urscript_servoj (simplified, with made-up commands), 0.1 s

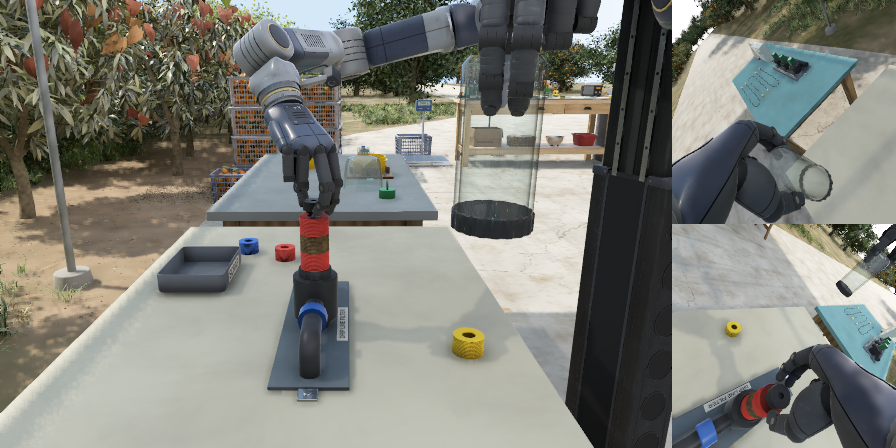R joints 19 78 -85 64 109 -72 -65, 515 7 195, 0 -1 -100, -24 97 -1, 38, tips 15 20 124, 24 73 125, 6 73 125, -10 41 61, -22 40 55. L joints 67 102 -79 102 67 -99 89, 482 380 356, 0 0 -100, -55 -84 0, 50, tips 17 -14 124, 24 -78 125, 7 -78 125, -10 -43 56, -22 -41 51. Torso joints 690. Base. Camera 718 706 369, -31 -91 -27, -95 32 -1
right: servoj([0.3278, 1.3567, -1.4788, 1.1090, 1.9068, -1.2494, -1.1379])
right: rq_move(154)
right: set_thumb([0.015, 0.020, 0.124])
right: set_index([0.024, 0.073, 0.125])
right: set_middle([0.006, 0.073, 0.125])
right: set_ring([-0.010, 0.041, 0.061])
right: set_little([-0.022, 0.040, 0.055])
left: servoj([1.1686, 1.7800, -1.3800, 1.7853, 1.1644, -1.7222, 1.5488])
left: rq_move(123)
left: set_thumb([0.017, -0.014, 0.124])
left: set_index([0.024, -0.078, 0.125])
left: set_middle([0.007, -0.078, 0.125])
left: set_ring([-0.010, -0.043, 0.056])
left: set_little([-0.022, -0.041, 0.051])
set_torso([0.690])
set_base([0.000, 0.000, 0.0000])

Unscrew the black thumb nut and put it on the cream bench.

right: servoj([0.4454, 1.3684, -1.5549, 1.3417, 1.7374, -0.9911, -0.6368])
right: rq_move(156)
right: set_thumb([0.014, 0.020, 0.125])
right: set_ring([-0.010, 0.040, 0.064])
right: set_little([-0.022, 0.040, 0.057])
left: servoj([1.1695, 1.7791, -1.3808, 1.7844, 1.1635, -1.7206, 1.5473])
left: rq_move(163)
left: set_thumb([0.021, -0.064, 0.104])
left: set_index([0.021, -0.050, 0.118])
left: set_middle([0.006, -0.052, 0.116])
left: set_little([-0.021, -0.041, 0.051])
set_base([0.000, 0.000, -0.0006])
